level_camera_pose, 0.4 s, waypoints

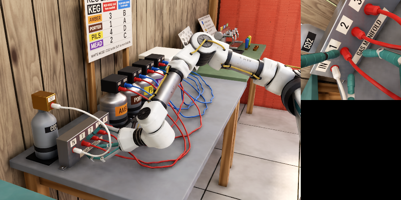R -209 584 993, -83 39 39, 35 92 -17, 53, tips 0 -32 200, 28 16 200, -30 18 200. Base. Camera 643, 0 37 93, 100 0 0
R448646498417539539535592483053t500500500i500500500m500500500 B500500500

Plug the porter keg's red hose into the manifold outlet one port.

R449645498417539539535592483050t500501500m502498500
